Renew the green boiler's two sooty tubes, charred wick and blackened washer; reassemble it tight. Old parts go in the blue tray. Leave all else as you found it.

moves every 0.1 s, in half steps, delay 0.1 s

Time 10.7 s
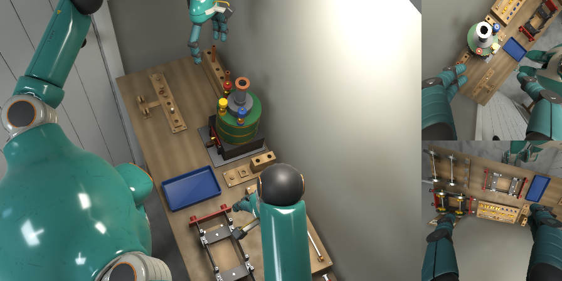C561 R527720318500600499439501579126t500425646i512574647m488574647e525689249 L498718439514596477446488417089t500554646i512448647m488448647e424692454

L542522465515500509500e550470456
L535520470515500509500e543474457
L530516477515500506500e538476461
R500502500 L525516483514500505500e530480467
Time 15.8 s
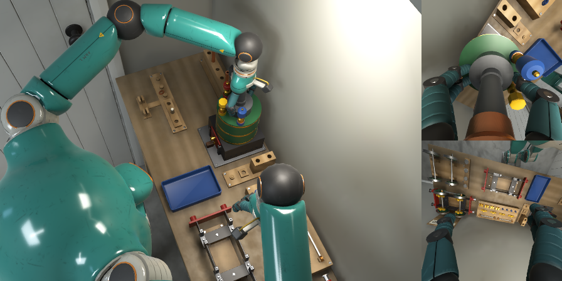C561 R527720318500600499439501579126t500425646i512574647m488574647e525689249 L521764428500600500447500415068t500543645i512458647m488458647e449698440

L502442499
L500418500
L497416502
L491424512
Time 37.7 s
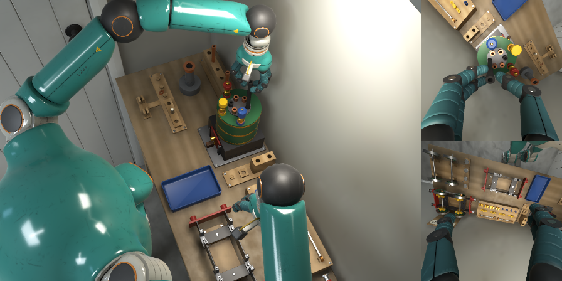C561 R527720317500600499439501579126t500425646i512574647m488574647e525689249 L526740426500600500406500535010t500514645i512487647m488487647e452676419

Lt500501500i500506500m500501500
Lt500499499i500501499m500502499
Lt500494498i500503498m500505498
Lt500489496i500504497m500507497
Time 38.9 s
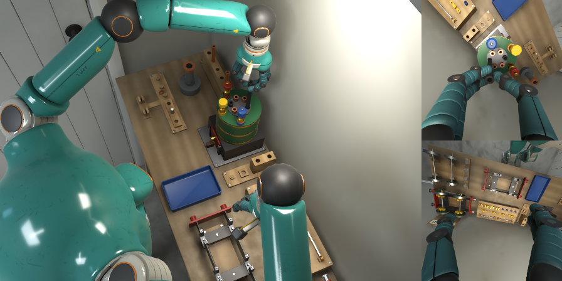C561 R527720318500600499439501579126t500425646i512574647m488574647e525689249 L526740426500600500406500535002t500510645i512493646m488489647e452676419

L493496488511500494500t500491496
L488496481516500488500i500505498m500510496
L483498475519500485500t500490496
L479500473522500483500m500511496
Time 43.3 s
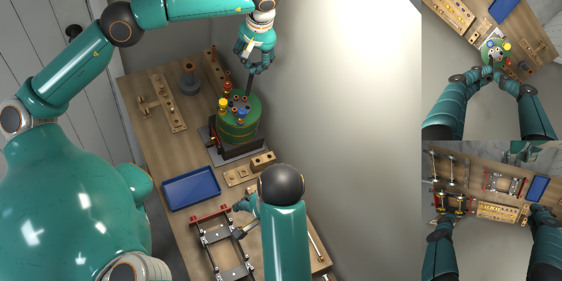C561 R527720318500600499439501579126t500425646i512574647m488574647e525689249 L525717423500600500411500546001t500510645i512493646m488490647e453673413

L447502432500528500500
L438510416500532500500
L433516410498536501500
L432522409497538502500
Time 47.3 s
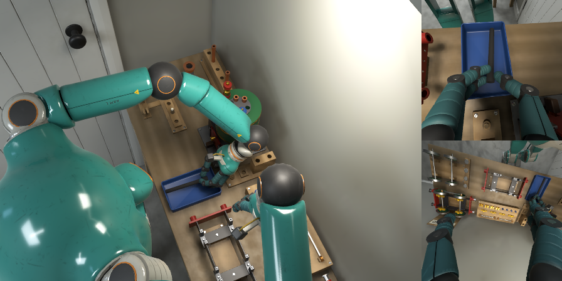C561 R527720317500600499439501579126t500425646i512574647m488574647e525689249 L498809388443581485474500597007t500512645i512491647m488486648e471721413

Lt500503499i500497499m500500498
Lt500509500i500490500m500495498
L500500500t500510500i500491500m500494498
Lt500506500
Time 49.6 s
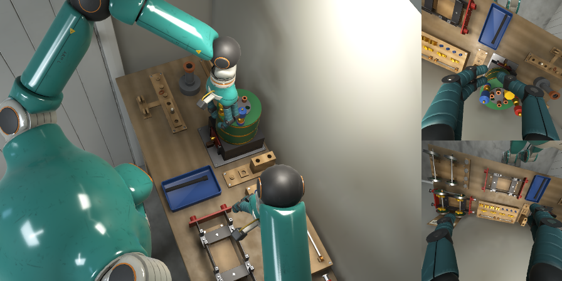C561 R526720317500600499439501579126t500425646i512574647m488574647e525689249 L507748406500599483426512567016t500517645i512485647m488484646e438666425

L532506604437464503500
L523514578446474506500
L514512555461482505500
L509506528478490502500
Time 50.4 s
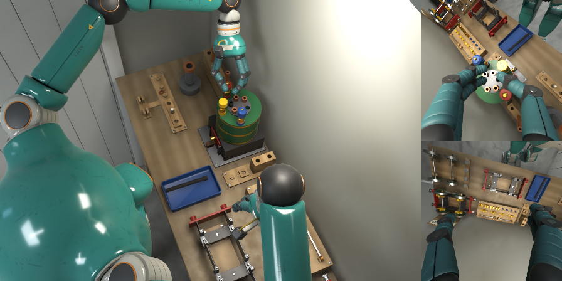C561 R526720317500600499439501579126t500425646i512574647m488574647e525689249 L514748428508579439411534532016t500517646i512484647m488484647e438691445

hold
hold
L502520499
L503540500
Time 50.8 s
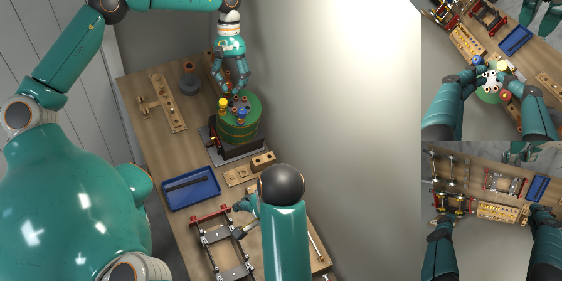C561 R527720317500600499439501579126t500425646i512574647m488574647e525689249 L514748428508579439411534532016t500517646i512484647m488484647e438691446

L501552502
L500552503
L500546500
L499534498e507510499
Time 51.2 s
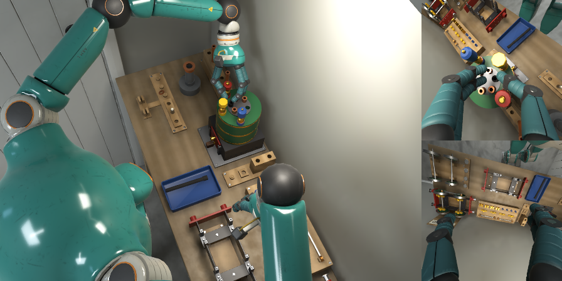C561 R527720318500600499439501579126t500425646i512574647m488574647e525689249 L515759429508579439411533532016t500517646i512484647m488484647e440695447

L499518498
L500506500
hold
hold
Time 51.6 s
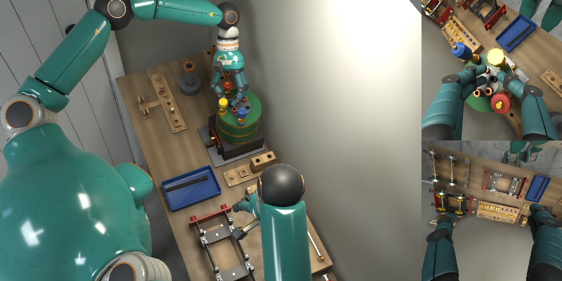C561 R527720317500600499439501579126t500425646i512574647m488574647e525689249 L514763429508579439411534532016t500517646i512484647m488484647e440697447

hold
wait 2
L500504500
L503510500
L502516499
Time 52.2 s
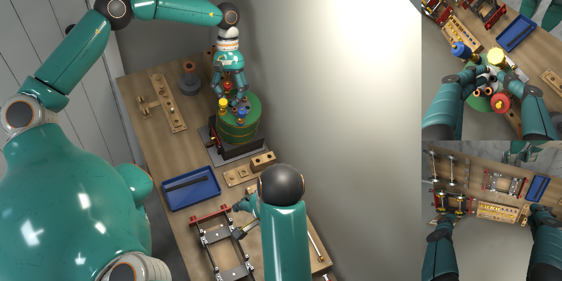C561 R527720317500600499439501579126t500425646i512574647m488574647e525689249 L515763429508579439411534532016t500517646i512484647m488484647e440697447

L500514500
L500508500
hold
hold
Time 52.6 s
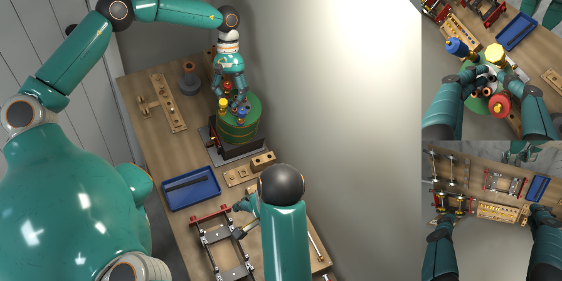C561 R527720317500600499439501579126t500425646i512574647m488574647e525689249 L515765429508579439411534532016t500517646i512484647m488484647e441699447

hold
L497500500t500496500i500506500m500505500
Lt500495500m500506500
Lt500495500i500507500m500506500
Lt500495500i500501499m500501499
Lt500498499i500505498m500503498
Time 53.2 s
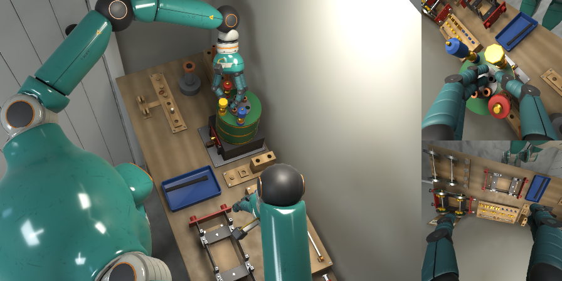C561 R527720317500600499439501579126t500425646i512574647m488574647e525689249 L515765428508579439411534532010t500513646i512487648m488487648e441698447

Lt500495498i500507497m500506498
Lt500495497i500509497m500508497
hold
hold
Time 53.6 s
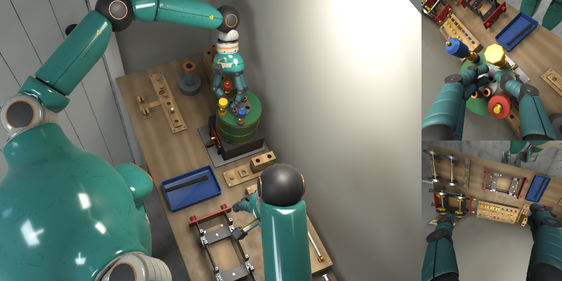C561 R527720317500600499439501579126t500425646i512574647m488574647e525689249 L515765428508579439411534532008t500512646i512487648m488487647e441698447

L498494501
L498488501t500495498
L498478501
L500470500
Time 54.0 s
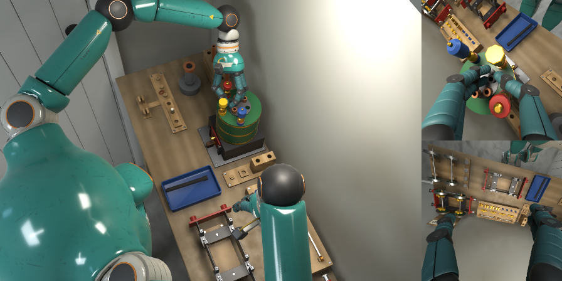C561 R527720318500600499439501579126t500425646i512574647m488574647e525689249 L515764429508579439411533532005t500512645i512492646m488488647e441698447

L500454500
L500442500
L501434502
L501434502
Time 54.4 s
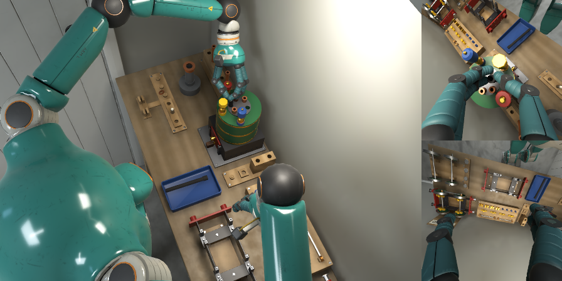C561 R527720318500600499439501579126t500425646i512574647m488574647e525689249 L515755429508579439411534532004t500512645i512495645m488488647e439694446

L502436499
L502440499
L500454500
L500468500
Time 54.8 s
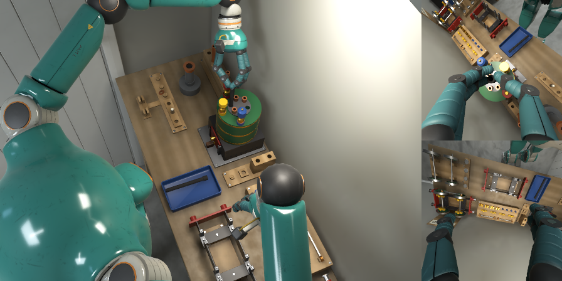C561 R527720317500600499439501579126t500425646i512574647m488574647e525689249 L515741429508579439411534532004t500512645i512495645m488488647e439689444

L500480500
L500488500
L500494500
hold
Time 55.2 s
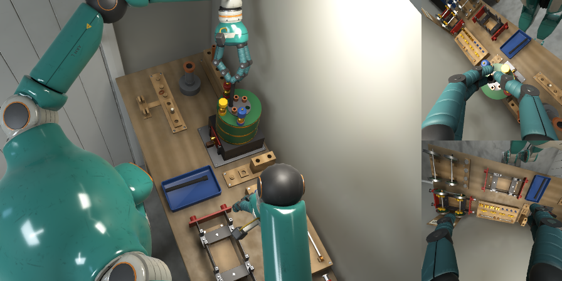C561 R527720317500600499439501579126t500425646i512574647m488574647e525689249 L515736429508579439411534532004t500512645i512495645m488488647e439687443

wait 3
Lt500497499m500504499
Lt500499500m500501500
Lt500502500i500498500m500498500
Lt500503500i500497500m500497500
Lt500504499i500495500m500496499
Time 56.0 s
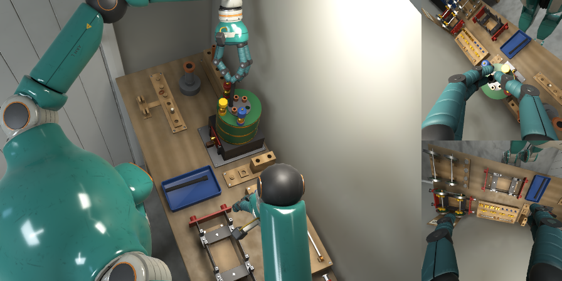C561 R527720317500600499439501579126t500425646i512574647m488574647e525689249 L515736429508579439411534532005t500513646i512495645m488486647e439687443

Lm500496500
Lt500502500i500493501m500498500
Li500493502
L502504499520500503500t500501501
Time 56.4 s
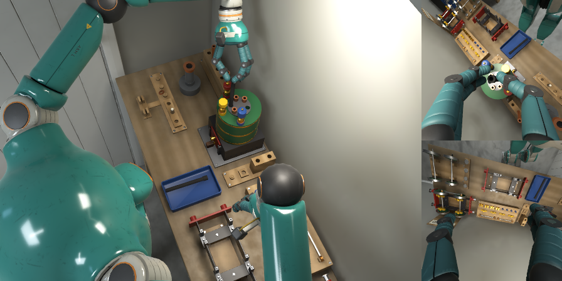C561 R527720317500600499439501579126t500425646i512574647m488574647e525689249 L515736429508579439411534532014t500517645i512489645m488483647e439687443

L502508496555500508500
L502508493580500512500i500498500e512412420
L502510493587500511500
L502508499569502507500
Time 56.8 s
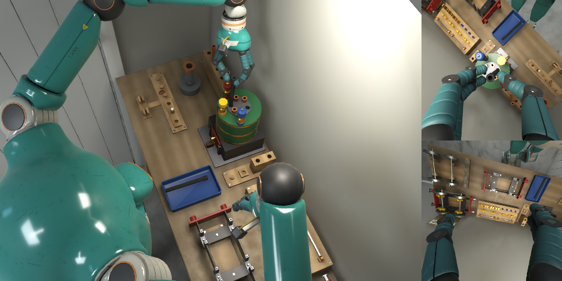C561 R526720318500600499439501579126t500425646i512574647m488574647e525689249 L515738429503595470410516541017t500518646i512484647m488483647e440676434

L501502502532502503500
hold
hold
hold
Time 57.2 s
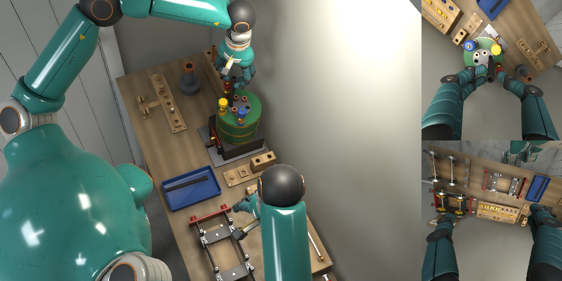C561 R527720317500600499439501579126t500425646i512574647m488574647e525689249 L515740429500600500410500544018t500518646i512483647m488483647e442669423

hold
hold
hold
hold
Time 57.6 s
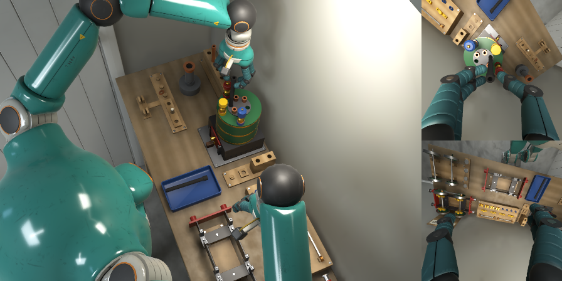C561 R527720317500600499439501579126t500425646i512574647m488574647e525689249 L515739429500600500410500544018t500518646i512483647m488483647e442668423

L499502498
Lt500495500i500504500m500505500
L500500497i500505500m500506500
Lt500494500i500505500m500506500
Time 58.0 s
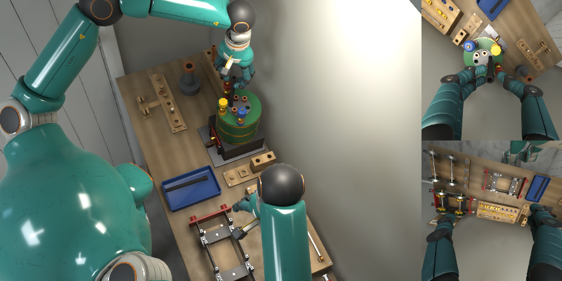C561 R527720317500600499439501579126t500425646i512574647m488574647e525689249 L515740429500600500410500544018t500518646i512483647m488483647e442668423

Lt500494500i500505500m500506500
Lt500499500i500505500m500502500
Li500505500m500501499
Li500506500
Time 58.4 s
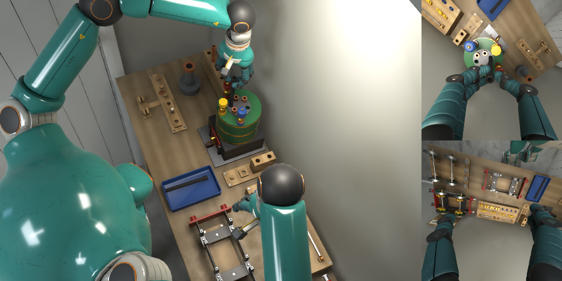C561 R527720317500600499439501579126t500425646i512574647m488574647e525689249 L515740429500600500410500544006t500513646i512490647m488488648e442668423

Lt500496498i500501499m500504498
Lt500491497i500503498m500507498
Lt500489496i500504497m500508497
hold
L500500500t500492497i500506498m500508497
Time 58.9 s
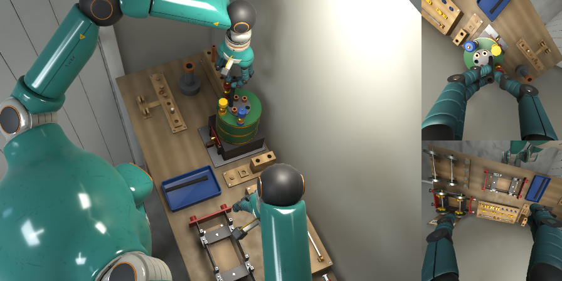C561 R527720318500600499439501579126t500425646i512574647m488574647e525689249 L515740429500600500410500544004t500511646i512492646m488489647e442668423

Lt500492496
hold
Lt500491496m500509497
Li500506497
L501498494504500502500
L503496488510500503500
L507496479518500504500
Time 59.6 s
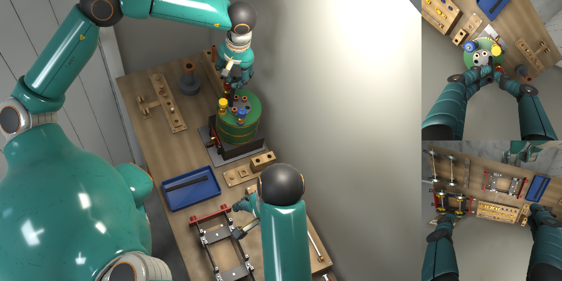C561 R527720318500600499439501579126t500425646i512574647m488574647e525689249 L515740428499600502410498543003t500511645i512492646m488489647e443668422

L510498470525500506500t500490495i500507497m500509496
L509498463529500508500t500489495i500508497m500510496
L511500461530500507500
L510502464529500508500
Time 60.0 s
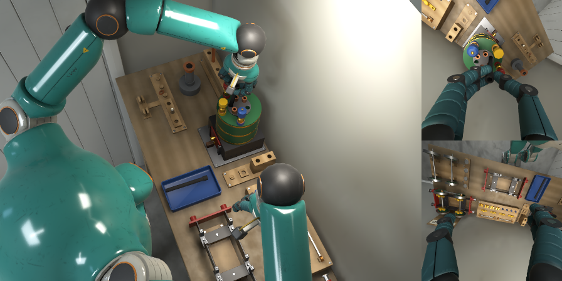C561 R527720318500600499439501579126t500425646i512574647m488574647e525689249 L517740422494598521410486542002t500510645i512492646m488490647e447666412

L508502471522500506500
L500496497500500500500
L491488527477500493500
L485492547463500491500
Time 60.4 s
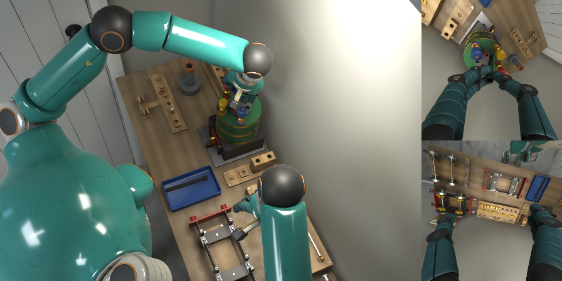C561 R527720317500600499439501579126t500425646i512574647m488574647e525689249 L517740419492596528411481540002t500510645i512492646m488490647e451666403

L487494548463500491500
L492494532475500494500
L497496510489500499500
L500496500497500500500
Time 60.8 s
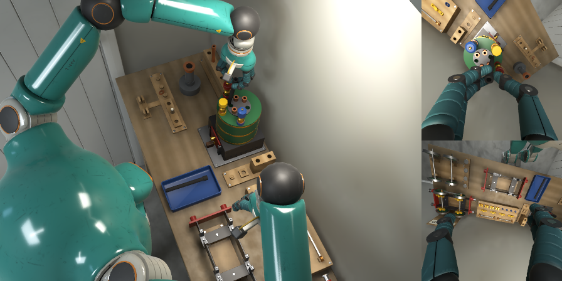C561 R526720318500600499439501579126t500425646i512574647m488574647e525689249 L515738427498600507410495543002t500510645i512492646m488490647e444667419

hold
hold
hold
L500480500
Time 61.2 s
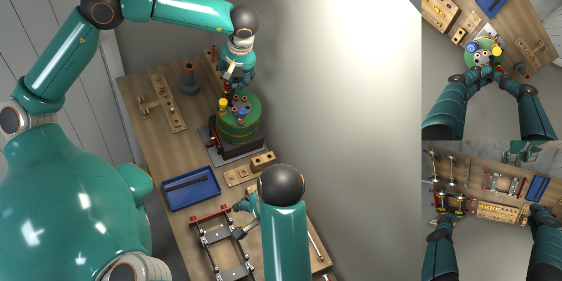C561 R527720318500600499439501579126t500425646i512574647m488574647e525689249 L515738427498600506410496543002t500510645i512492646m488490647e444667419

L500456500497502500500t500491496i500506497m500508497
L500432500494506499500
L499420498493512498500t500492497i500505498
L494426489493514498500m500507497
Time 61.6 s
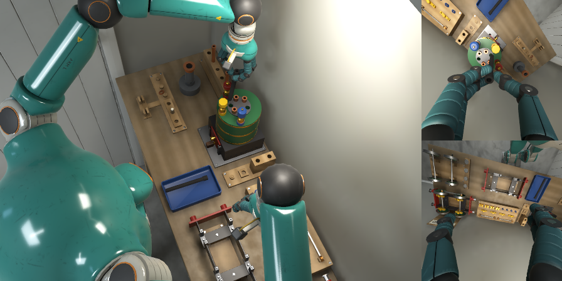C561 R527720317500600499439501579126t500425646i512574647m488574647e525689249 L515727427499600503411498546002t500510645i512492646m488490647e443666419

L489444476494516499500
L481472452497522500500
L472494428500526500500
L463508407500532500500
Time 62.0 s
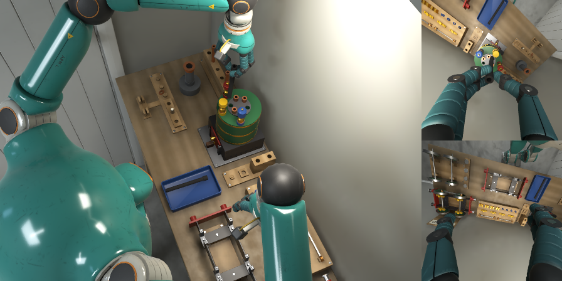C561 R527720318500600499439501579126t500425646i512574647m488574647e525689249 L512717419500600500419500559002t500510645i512492646m488490647e439662418

L458516391498538501500
L454532391496538505500e478476479
L453552403496538508500e493486481
L455580426494534515500
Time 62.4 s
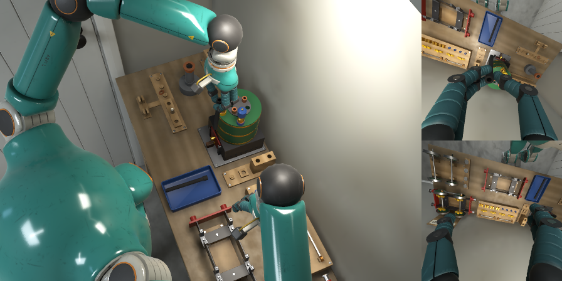C561 R526720317500600499439501579126t500425646i512574647m488574647e525689249 L502723396498600500439499579002t500510645i512492646m488490647e432656414

L459602451490528520500
L464614467490522523500
L466616476490520523500
L466618476488520524500
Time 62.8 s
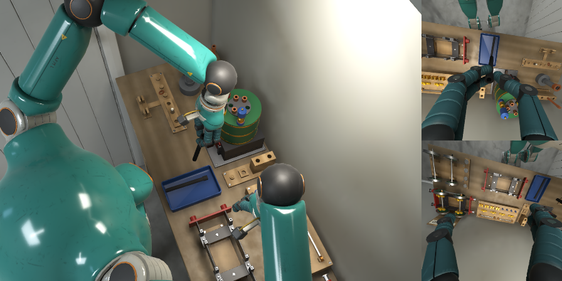C561 R527720318500600499439501579126t500425646i512574647m488574647e525689249 L493746386483598496456496590002t500510645i512492646m488490647e438660414

L466616478487520523500
L470606480487518520500
L474588482489514516500
L480564487493510511500
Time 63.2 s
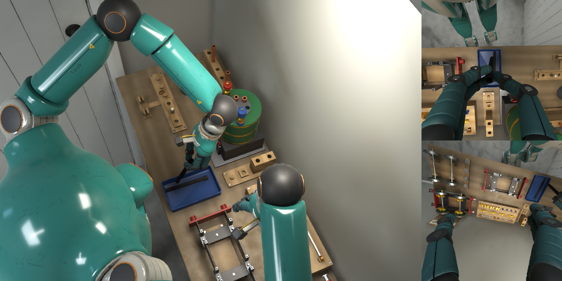C561 R527720318500600499439501579126t500425646i512574647m488574647e525689249 L486770381466594491470498595002t500510645i512492646m488490647e451673417

L487544493496508508500
L494522495496504505500
hold
hold
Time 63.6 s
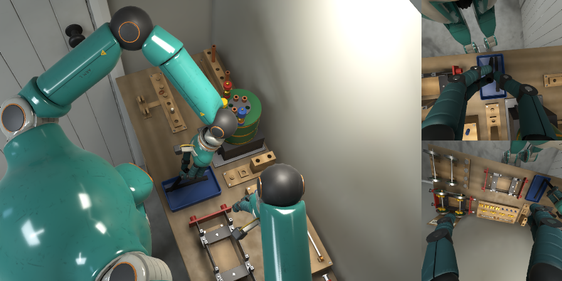C561 R527720317500600499439501579126t500425646i512574647m488574647e525689249 L483778379460591490475500597002t500510645i512492646m488490647e456681418

hold
hold
L501516502
L502532503
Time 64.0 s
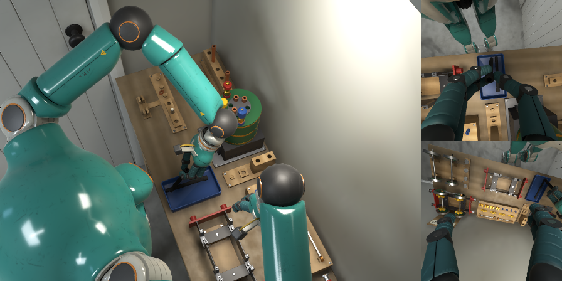C561 R527720317500600499439501579126t500425646i512574647m488574647e525689249 L483778379461591489475500597002t500510645i512492646m488490647e456681418

L501536502
L501530502
L500528500
L500524500
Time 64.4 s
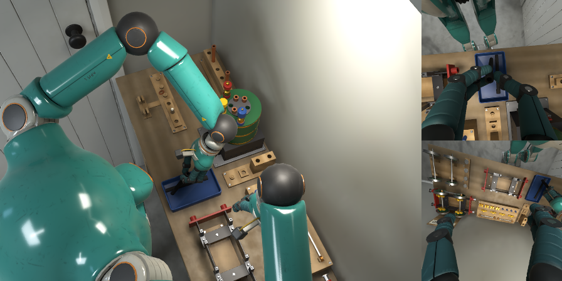C561 R527720318500600499439501579126t500425646i512574647m488574647e525689249 L484785380461591489474500597002t500510645i512492646m488490647e459685418

L500514500
L503506500t500493497i500505498
L519512505498500507500t500495497i500503498m500505498
L536522510497500515500t500498499i500500499m500502499
